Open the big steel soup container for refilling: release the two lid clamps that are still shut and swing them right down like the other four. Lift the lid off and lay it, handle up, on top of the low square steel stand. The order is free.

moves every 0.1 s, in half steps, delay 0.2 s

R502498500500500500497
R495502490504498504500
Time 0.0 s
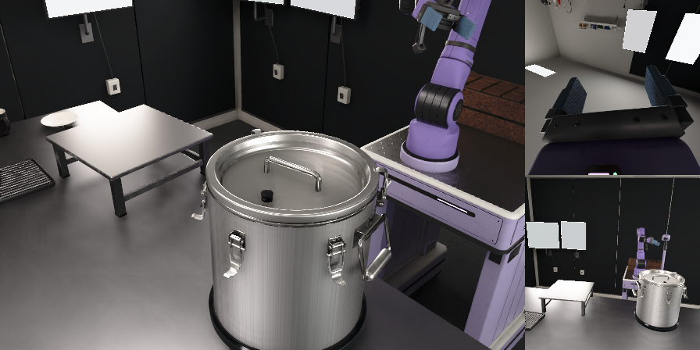C530 R615570548524518405592527528094e678545666

R483508475511496513493
R470514456521494523500
R459518440528492530493
R454522431532490534500
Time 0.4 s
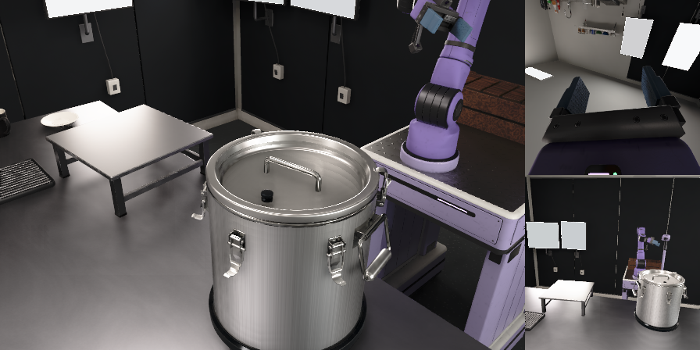C530 R612571544525525406589531532084e675543662

R450524429534490536494
R450524427534490536500
R450524425534490536493
R454526425534490536500
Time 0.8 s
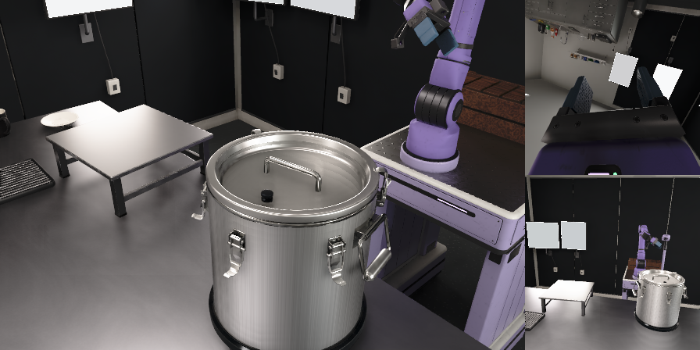C530 R601576529521553418577543548071e664535646

R456528425536490536493
R460530426534490536500
R464532426534488536493
R468534422534488538500
